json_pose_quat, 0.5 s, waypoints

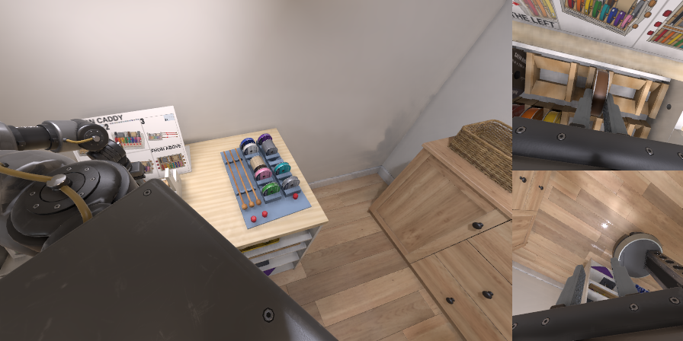R 446 -414 313, 0 0 -100, -98 -18 0, 40. L 153 693 83, 8 11 -99, 83 -56 0, 18. Base. Head 40 50. Camera 110 50 708, 49 41 -77, 64 -77 0
{"right": {"position": [0.446, -0.414, 0.313], "rotation": [0.001, 0.769, -0.639, 0.001], "gripper": 0.040}, "left": {"position": [0.153, 0.693, 0.083], "rotation": [0.033, -0.882, -0.467, -0.061], "gripper": 0.018}, "base": [0.000, 0.000, 0.000], "head": [0.697, 0.873]}

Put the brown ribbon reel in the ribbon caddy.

{"right": {"position": [0.446, -0.414, 0.314]}, "left": {"position": [0.153, 0.693, 0.081], "rotation": [0.033, -0.882, -0.467, -0.062], "gripper": 0.033}, "head": [0.695, 0.873]}
